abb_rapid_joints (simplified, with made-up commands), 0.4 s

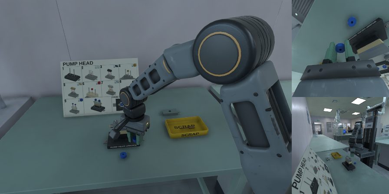R joints -39 24 107 0 48 68, 399 277 90, 0 1 -100, 48 88 1, 24. Torso joints 456. Base. Camera -86 253 544, 87 -3 -49, -5 -100 -2
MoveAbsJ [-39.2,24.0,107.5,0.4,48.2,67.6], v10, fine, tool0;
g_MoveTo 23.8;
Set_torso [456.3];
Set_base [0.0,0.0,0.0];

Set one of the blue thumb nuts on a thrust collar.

MoveAbsJ [-39.5,24.4,101.3,0.1,53.8,18.9], v100, fine, tool0;
g_MoveTo 0.0;
